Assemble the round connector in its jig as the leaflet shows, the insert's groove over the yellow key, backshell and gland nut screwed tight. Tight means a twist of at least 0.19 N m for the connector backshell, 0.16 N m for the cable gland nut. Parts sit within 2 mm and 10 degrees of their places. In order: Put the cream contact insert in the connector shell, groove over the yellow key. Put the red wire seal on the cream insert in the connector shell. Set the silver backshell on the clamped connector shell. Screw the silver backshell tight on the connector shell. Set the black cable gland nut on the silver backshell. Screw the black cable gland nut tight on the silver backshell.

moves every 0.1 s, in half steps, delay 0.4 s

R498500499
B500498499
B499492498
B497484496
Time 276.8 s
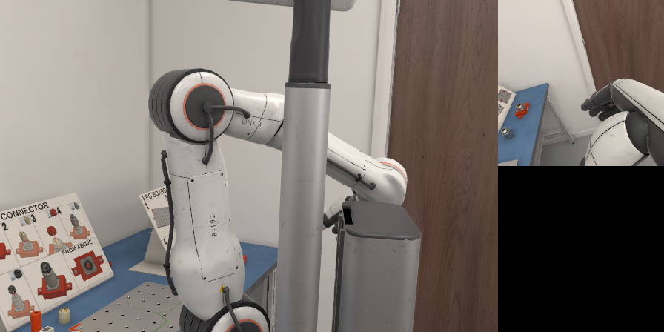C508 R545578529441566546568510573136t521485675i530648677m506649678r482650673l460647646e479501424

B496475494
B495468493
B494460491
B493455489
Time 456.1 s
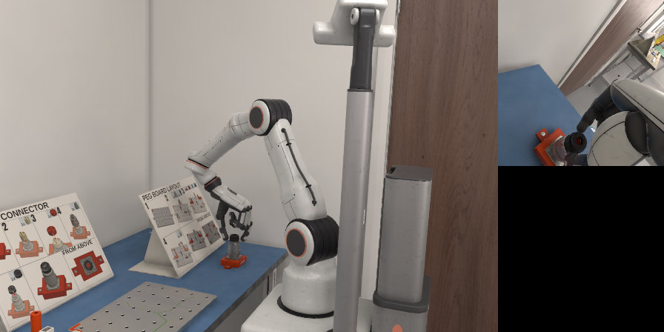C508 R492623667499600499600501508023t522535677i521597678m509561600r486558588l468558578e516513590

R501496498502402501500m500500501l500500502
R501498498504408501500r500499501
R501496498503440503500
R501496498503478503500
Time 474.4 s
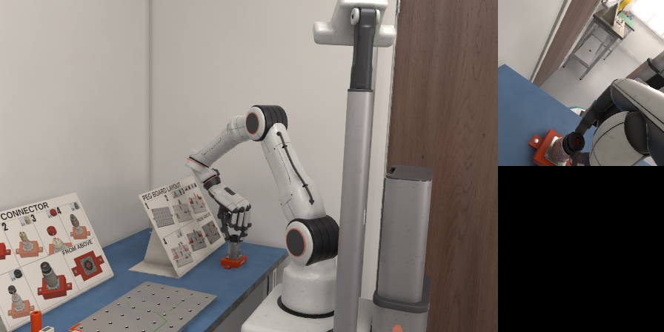C508 R491623666500600501590500457011t515543675i523589677m509562596r486557586l470557577e513518598

R502498501500496500500
R502498501t518528491m500501498r499502499l500501499
hold
Rr499502499
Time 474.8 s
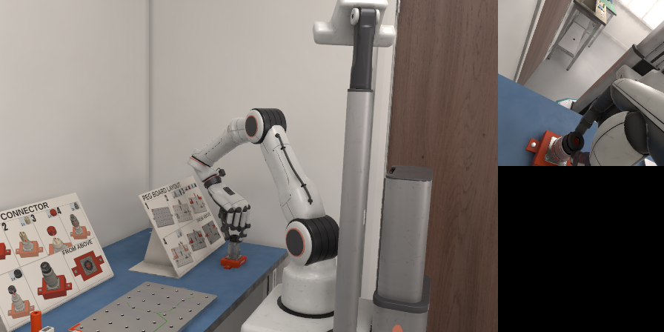C508 R491623666500600500585500447011t513543675i523588677m509562592r486558582l469558574e513520600

hold
R502498501500500500500
hold
Ri504476491
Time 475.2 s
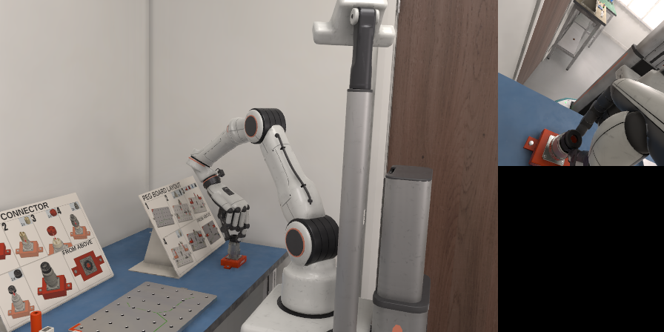C508 R490623664500600499585500448010t519544675i522587677m509564589r486560580l469559572e513519599

hold
Rt507521494i503481494
R510498509502498499500t503508498i501493498
R513498512504494499500t500499500i500501500
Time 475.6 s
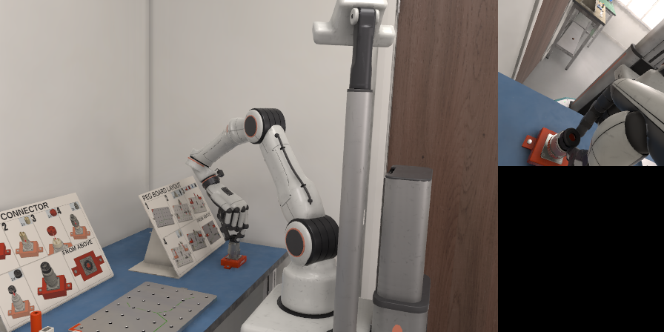C508 R490623664500600499585499448009t522545675i522586677m509563589r485561580l469560572e513519599

R515500515504480499500t501499500
R515500515502464499500t502499500i500500499
R508498509500438500500t504501499i501500499
R505496504500412500500t504499500i501503500m500499502r500499501l500499501
R502496501502400499500t503496500i500507501m500499507r500500505l501497504
R501496498502404499500t501495500i499507501m500499508r500498505l501497508
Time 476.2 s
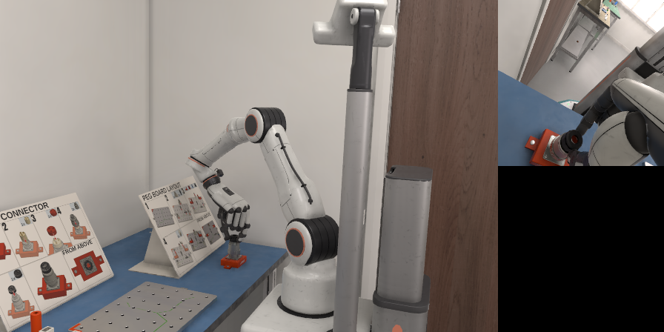C508 R491623665500600500589500454015t518541676i522590677m509564589r485561580l469560572e513518598

R501496496502436499500m500500509r501496506l501499505
Rt499499500m499500508r500498507l501500503
Rm499500507r500499506l501500502
Rm500500503r500501505l500500502
